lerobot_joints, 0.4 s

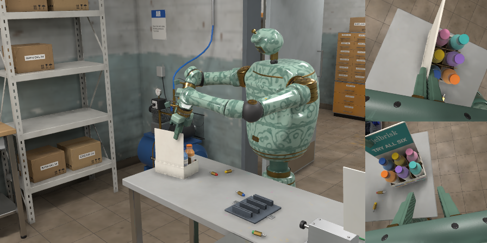R joints 80 61 -65 126 -137 95 10, 469 -215 260, 46 23 -86, 43 -90 0, 44. L joints 85 13 -73 71 -132 96 -34, 583 10 205, 18 -29 -94, -86 -51 0, 2. Torso joints 383. Base. Camera 1245 1675 765, -37 -89 -26, -92 39 -3
{"right_j1.pos": 79.5, "right_j2.pos": 60.6, "right_j3.pos": -64.7, "right_j4.pos": 126.4, "right_j5.pos": -136.6, "right_j6.pos": 94.8, "right_j7.pos": 9.5, "right_grip.pos": 40, "left_j1.pos": 85.0, "left_j2.pos": 13.4, "left_j3.pos": -73.4, "left_j4.pos": 70.7, "left_j5.pos": -131.5, "left_j6.pos": 95.8, "left_j7.pos": -33.5, "left_grip.pos": 2, "t1.pos": 383.4, "forward.pos": 0.0, "left.pos": 0.0, "turn_left.pos": 0.0}

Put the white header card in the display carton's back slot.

{"right_j1.pos": 79.5, "right_j2.pos": 60.6, "right_j3.pos": -64.7, "right_j4.pos": 126.5, "right_j5.pos": -136.6, "right_j6.pos": 94.8, "right_j7.pos": 9.5, "right_grip.pos": 40, "left_j1.pos": 84.9, "left_j2.pos": 13.5, "left_j3.pos": -73.5, "left_j4.pos": 70.8, "left_j5.pos": -131.6, "left_j6.pos": 95.7, "left_j7.pos": -33.4, "left_grip.pos": 28, "t1.pos": 383.3, "forward.pos": 0.0, "left.pos": -0.1, "turn_left.pos": 0.0}
